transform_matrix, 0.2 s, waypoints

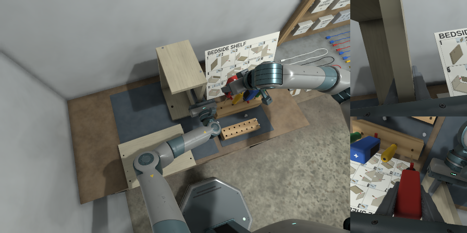R 650 -129 1127, 40 2 -92, -14 99 -4, 42. L 769 -9 1031, 100 0 2, 0 -100 0, 18. Base. Camera 354 225 1810, 33 -11 -94, -32 -95 0
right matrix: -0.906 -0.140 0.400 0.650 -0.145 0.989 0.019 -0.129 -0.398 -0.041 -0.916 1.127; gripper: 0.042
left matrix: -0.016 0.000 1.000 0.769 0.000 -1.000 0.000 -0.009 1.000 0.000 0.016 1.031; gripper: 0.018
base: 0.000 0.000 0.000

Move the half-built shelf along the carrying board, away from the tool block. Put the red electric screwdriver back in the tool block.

right matrix: -0.893 -0.006 0.449 0.645 -0.005 1.000 0.003 -0.139 -0.449 0.000 -0.893 1.091; gripper: 0.031
left matrix: -0.012 -0.002 1.000 0.769 0.000 -1.000 -0.002 -0.010 1.000 0.000 0.012 1.032; gripper: 0.000
